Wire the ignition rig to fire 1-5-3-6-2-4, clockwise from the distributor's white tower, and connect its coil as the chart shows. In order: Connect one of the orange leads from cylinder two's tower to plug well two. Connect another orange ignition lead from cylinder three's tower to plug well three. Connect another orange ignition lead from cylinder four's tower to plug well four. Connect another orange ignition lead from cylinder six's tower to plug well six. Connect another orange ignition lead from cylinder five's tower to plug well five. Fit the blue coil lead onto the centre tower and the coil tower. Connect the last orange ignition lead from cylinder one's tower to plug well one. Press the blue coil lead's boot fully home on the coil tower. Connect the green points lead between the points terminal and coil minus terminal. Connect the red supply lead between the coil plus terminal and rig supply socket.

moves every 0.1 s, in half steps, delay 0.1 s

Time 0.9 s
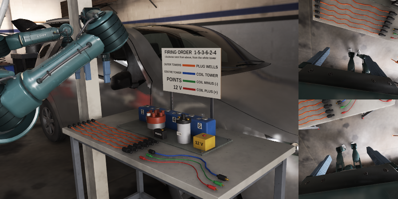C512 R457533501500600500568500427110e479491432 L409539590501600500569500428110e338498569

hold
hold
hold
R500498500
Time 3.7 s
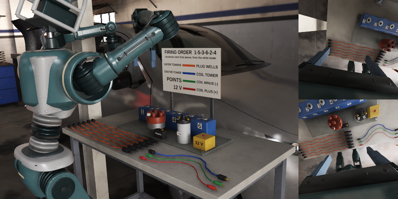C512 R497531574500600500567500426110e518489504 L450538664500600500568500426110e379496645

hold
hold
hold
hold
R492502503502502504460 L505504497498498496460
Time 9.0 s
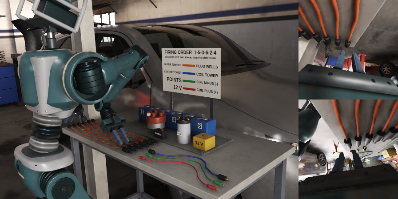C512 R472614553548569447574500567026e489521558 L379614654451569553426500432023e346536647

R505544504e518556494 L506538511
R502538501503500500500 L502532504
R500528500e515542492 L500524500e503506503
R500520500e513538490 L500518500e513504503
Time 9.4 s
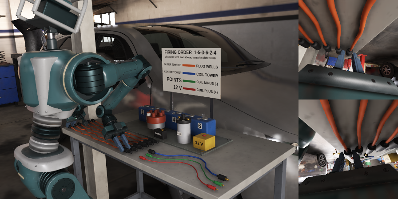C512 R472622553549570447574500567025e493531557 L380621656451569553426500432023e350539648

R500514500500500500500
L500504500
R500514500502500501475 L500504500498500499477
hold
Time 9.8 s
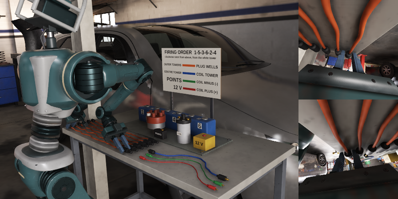C512 R472622553549568446574500567025e493533557 L380622656451569554426501432023e351538648

L500504500497500500500
hold
hold
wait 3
R502492501507502504500e522494487 L498490499496498499500
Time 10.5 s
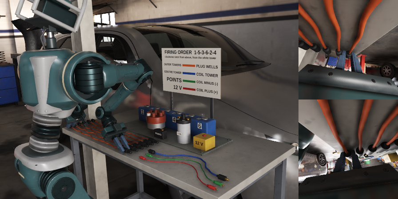C512 R472622553549568446574500567019e493534557 L380622656452569554426501432017e351538648

R503470505515506505500e541486474 L501472496494498495500
R508448515524512505500 L512454495492496488500
R512442526536518507500 L525448492487494478500
R514448536545524509500 L536458489482490472500
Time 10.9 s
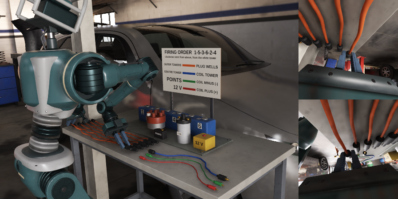C512 R473615555543577454578493562019e503526550 L382615655456575548428502431017e342534645

R516454540548526512500 L544468485479490469500
R516454543551526512500 L549470486479490466500
R516454543551526512500 L549470486478488465500
R517454544551526512500 L547470485478488465500
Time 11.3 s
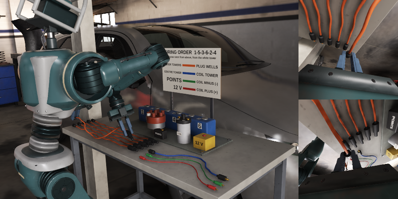C512 R476604564529593479590481540019e514515536 L392607652473591533435508425017e335532641

R519452543549524511500 L549470486478490465500
R520450544552526510500 L550468485478490465500
R520450544552526510500 L550466485478490465500
R520448544551526512500e524488436 L549466486478490465500
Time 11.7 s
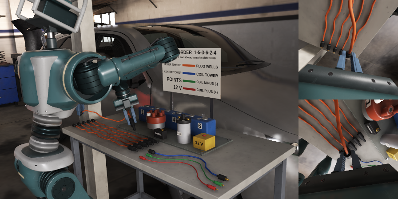C512 R481593574520597512597478513019e522510520 L402600649496599515443511418017e330531638

R520448544551526512500 L550466488478488465500
R520448544549524511500 L550466488479488466500
R522448548549524511500 L549464486479490466500
R530448566549524511500 L549462486478490465500
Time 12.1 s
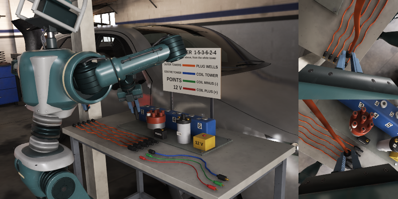C512 R485582584518588544598486487019e526511508 L413592646522598500453510412017e327530635

R538454585546524511500e505522494 L550462488478490465500
R540470603533518507500e496522529 L549462489478488465500
R541486617520510504500e490518552 L549462489479490466500
R542502620e481514568 L549464492481492470500
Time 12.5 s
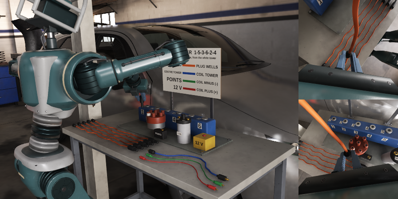C512 R493573604521574564595499470019e526515513 L424583643547587487463506407017e325531634

R540510619503500500500e475512571 L552464495484492473500
R537514614 L551470496487494478500
R536520608 L547474501490496487500
R531528598 L539480504494496492500
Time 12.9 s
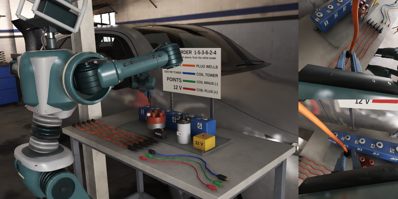C512 R502576629521572566595500469019e520519529 L435576642563575480468501405017e328530636

R528534590 L534486503497498495500
R524536579e459530560 L529488504498500496500
R519536567 L523490504500500497500
R512528547 L520492504
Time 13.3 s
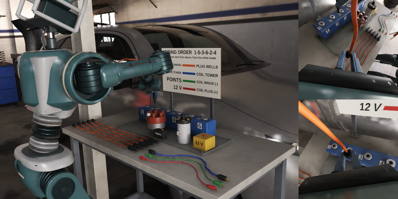C512 R509583648521572566595500469019e511526542 L442573643566572479469500405017e333529640

R506520529 L520492504
R504510514 L519492503
L516494503
hold
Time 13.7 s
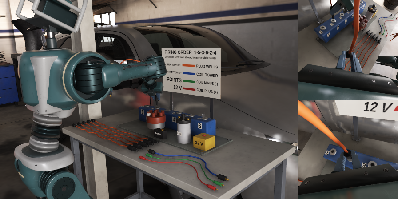C512 R510586654521572566595500469019e508529545 L446571644566572479469500405017e337528642

L503500500
hold
hold
hold
R500504500
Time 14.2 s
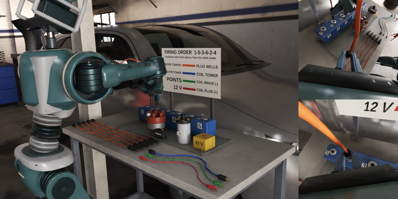C512 R510586654521572566595500470019e508529545 L447571644566572479470501405017e337528642

R498512499
R498526499
R500536500
R500526500
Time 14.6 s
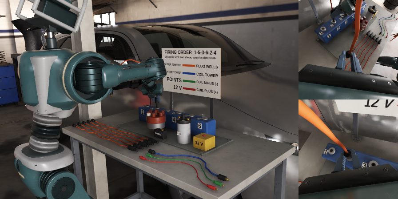C512 R510591654521572566595500470019e508532545 L447571644566572479469500405017e337528642

hold
hold
hold
hold
R500516500
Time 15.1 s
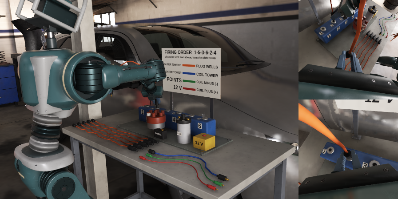C512 R510592654521572567595500470019e508533545 L447571644566572479469501405017e337528642

R500530500
R500538500
R500538500
R500538500
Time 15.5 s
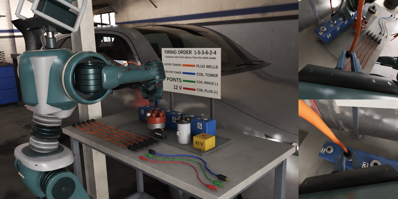C512 R510595654522571567595500470019e507536546 L447571643566572479469501405017e337528642

R500526500
R500510500
R500500500e499492502
R500496500e499488502
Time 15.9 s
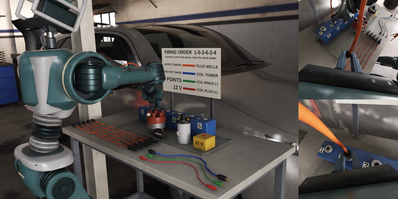C512 R510596654521571567595500470019e507535546 L447571644566572479470500405017e337528642

hold
hold
hold
R498496499500500500510
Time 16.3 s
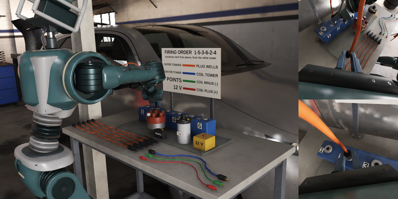C512 R510596654521572566595500470019e507535546 L447571644566572479469500405017e337528642

R498496499500500500508
hold
hold
R500498497 L501500498500498500500
R496486486 L515500486500494500500
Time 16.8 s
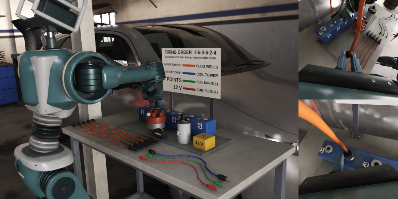C512 R510595654521572566595500470027e507534546 L447571644566572479470500405017e337528642

R491470468 L530500471500488500500e519490509
R483458443 L546500455500480500500e535482517
R480452422 L558498445500474500500
R490454407500494500500 L563500436500472500500
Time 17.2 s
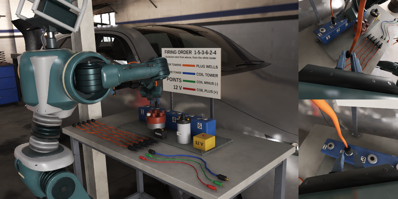C512 R507588644521572566595500470027e515527537 L455571637568572487481500402017e344525646

R507462400500490500500e554464407 L567500434500472500500
R527474402500486500500e547470403 L566500436500472500500
R538482406499482502500e540474395 L566500436500470500500
R546484407499480502500e533480391 L566500436500470500500
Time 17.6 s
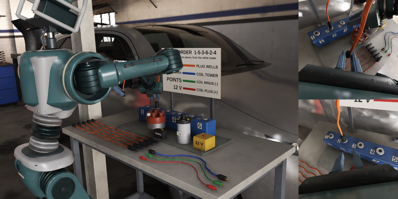C512 R510581623516571568597500478027e526520515 L470571622569572501501500400017e367521652

R546484410500480500500e523482393 L566500438500472500500
R547484409498480499500 L566500438500472497500
R547484409498480499500 L568502440500470497500e636494474
R547484409500480500500 L571508448500472500500
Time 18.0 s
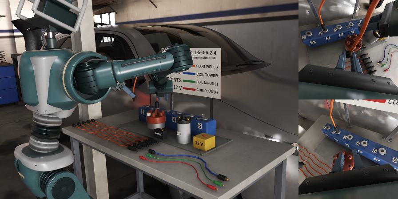C512 R520577603506572569600499492027e529517491 L484571608568572516523500403017e397520649

R546486410499480502500 L573514458500476500500
R545486414499480502500 L576524473500480500500
R541486422500482500500 L574530490500482500500
R534488437500486500500 L571532503500486500500
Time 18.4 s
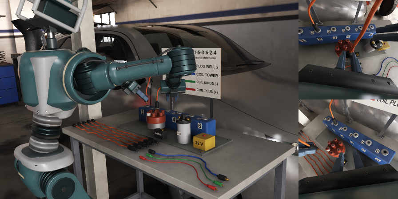C512 R529574584495572569600500507027e527521470 L501575600564572527540500408017e419523639

R522492456500490500500e489506461 L562532511501490498500e543518471
R511498478 L544526514e524512481
Re498500496 L528516511498498499500e513510490
L513506506
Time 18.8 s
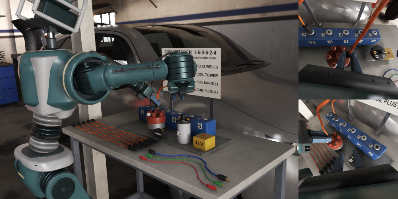C512 R533572576491572569599500513027e526522465 L513582602562572532546500411017e425527635

L503502503500500500500
hold
R500500500
hold
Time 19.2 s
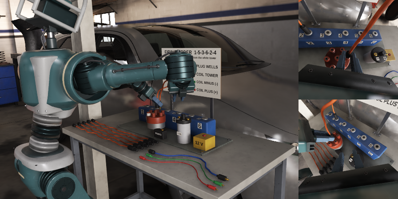C512 R533572576491572569599500513027e526522465 L514582602562572532546500411017e426527635

hold
L501506498
L504514495501500498500
L504524495
L501532498
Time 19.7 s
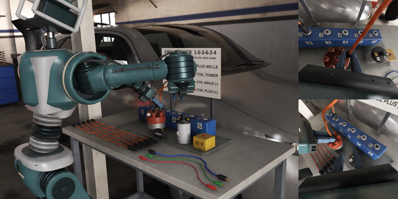C512 R533572576491572569599500513027e526522465 L514585602562571532546500411017e427529634

L500522500
hold
hold
hold
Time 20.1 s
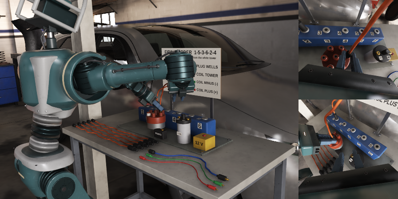C512 R533572576491572569599500513027e526522465 L514587601562571533546500411017e427530634

hold
hold
hold
L500514500
L500520500
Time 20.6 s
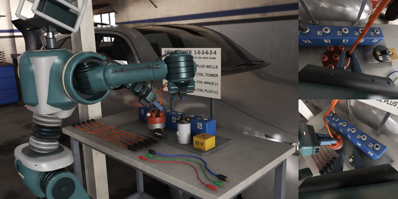C512 R533572576491572569599500513027e526522465 L514587601563571533546500411017e427531634

L500526500
L500532500
hold
hold
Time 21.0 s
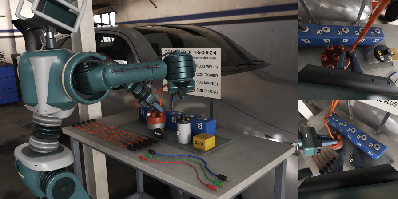C512 R533572576491572569599500513027e526521465 L514589601564570533546500411017e427532634

L500510500
Re500502500 L500500500e500488500
L500496500
hold
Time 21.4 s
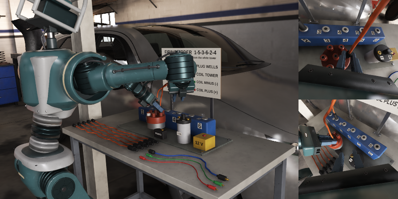C512 R533572576491572569599500513027e526522465 L514589602562571532546500411017e427531634

hold
L500496500500500500510
L500496500500500500508
L497500500
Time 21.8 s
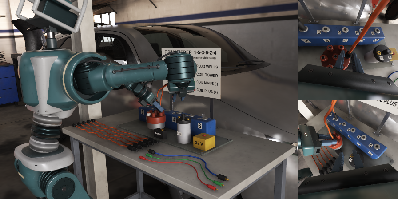C512 R533572576491572569599500513027e526522465 L514588601562571532546500411025e427530634

hold
R496504499496498499500 L493494496
R487508497493496496500 L479480490
R478512495487494494500 L460464482
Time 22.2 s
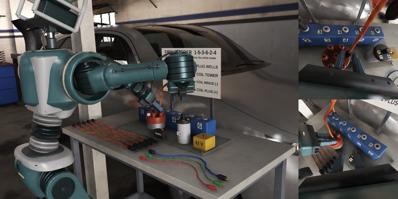C512 R532573576491574567599499514027e526521466 L512586600562571532546500411025e426529634

R471518491479494490500 L437454469
R462524489474492488500 L415464479502504510500e469464521
R454530486468490485500e506468539 L397488506503514524500e447462534
R449532485465488483500 L386508534507522535500e424466545
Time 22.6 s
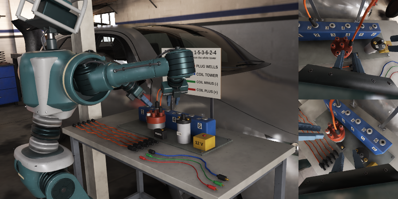C512 R524578573494586551598494521027e527517472 L494579597558576530542505409025e418523640

R446532486465488483500 L385522554507526543500
R449534483463488484500 L388532559506526548500
R449532482465488483500 L390530561508526546500
R446530483463488481500 L384530564508528546500e413484525
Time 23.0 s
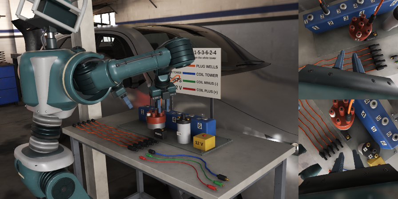C512 R513585570503596526594489532027e528510486 L470585610537589526519521404025e399519648

R448528484462488483500 L386528565506528548500
R449530483463488484500 L387528564506526548500
R449530482463488484500 L387528564506526548500
R449528482463488484500 L386526565508528546500
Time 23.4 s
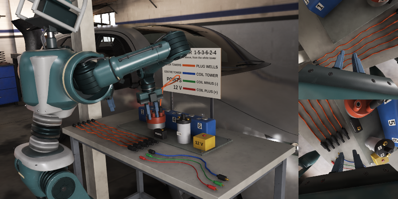C512 R501591566514599499589487544027e525506506 L445591624510596526491527404025e381517652

R449526483465488483500 L387524566508528546500e436498500
R448526484465488483500 L387524566509528548500e440498499
R449526482463488484500 L389522568508528546500
R448526484463488484500e446516599 L389522568508528546500e436526495
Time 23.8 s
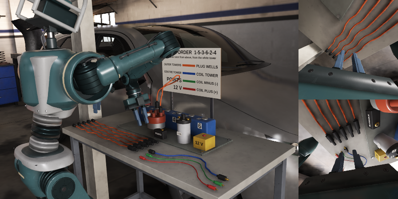C512 R490597562528592474583490555027e517507528 L421596638484593533461525411025e367518651

R449524485465488483500e440522594 L389520568508526546500e440528493
R454528486466488484500e440534585 L389522568509528548500e440532490
R459536486468490485500e440546575 L392522568508528546500e438534486
R469544490471490488500e446554562 L402530561507526543500e448538484
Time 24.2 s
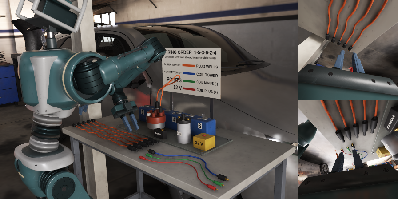C512 R480603559542579455577496564027e504514547 L397601653462581544438512423025e353525649

R482548493477492490500e455552546 L423544550507522538500e471540494
R493544496485496493500e471546528 L450550533506516526500e495534496
R498534499493498496500e490542512 L476546516504510517500
R500520500496498499500e500530503 L492532503
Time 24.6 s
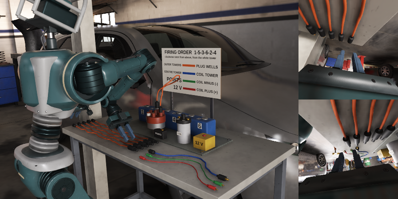C512 R478613558548570447574500567027e497525554 L385610660452570552427501432025e350532648

L500516500
R500502500 L500504500
hold
hold
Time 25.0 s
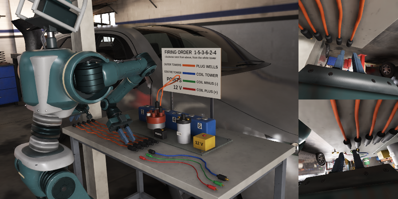C512 R478614558549569447573501568027e497527554 L385612660451570553427500432025e352532649

R502516501503496500500e505520497 L502518501502504501500e503518500
R504532501503494500500e508540494 L503534503500506503500e504528501
R503536500e501538498 L503538503
R500532500500498500500e496526502 L502534501500502500500
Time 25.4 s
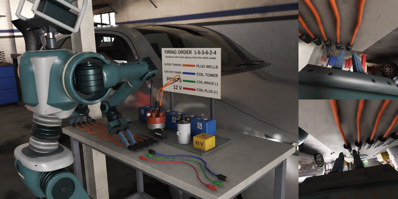C512 R478619558550570449572500570027e498533554 L385618661452569554425499434025e353537649

R500524500 L500526500
R500518500 L498518499
L500508500
L500504500
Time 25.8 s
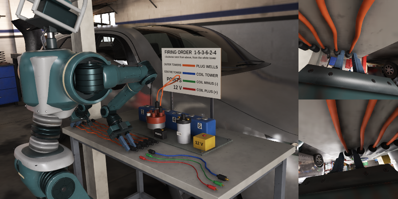C512 R478622558551569449571500570027e497535554 L385622661452569555425500434025e355538650

hold
R500504500502500501473 L500504500498500499476
hold
hold
hold
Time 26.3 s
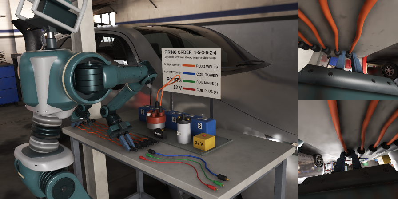C512 R478622558550570449571500570018e497535554 L386622661453569555425501434016e355538650

hold
hold
R502484501504502501500 L498488496496498499500
R503462505510506501500 L500472494494498495500
R505446515523514501500 L512454492490496487500
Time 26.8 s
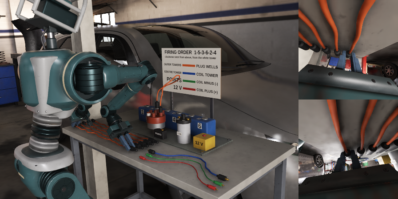C512 R478620558550571450572499570018e499532553 L386620661453570553425500434016e352537649

R505444525534522503500 L525450487486492480500
R507450535543528505500 L536458483481490473500
R510456540546530505500 L541468480479490469500
R513458543547530506500 L544472480479490466500
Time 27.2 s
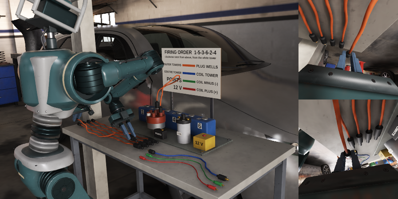C512 R480609564540584464583483553018e508521544 L391611658464583542429505429016e344532646

R512458542547530506500e532456454 L544472480481490467500
R512456542547530504500 L545470478478488468500
R512454545549530505500 L545470478478488468500
R513456543547530506500 L542472478478490468500
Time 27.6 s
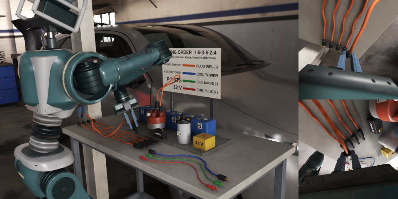C512 R482599574531594488593472525018e515512534 L401604653483595525438510423016e338530643

R513454543547530506500 L545468478479490466500
R515452544549530505500 L545468478479488466500
R515452544547530504500 L544468480478490468500
R515450544549530505500 L545466481478490468500
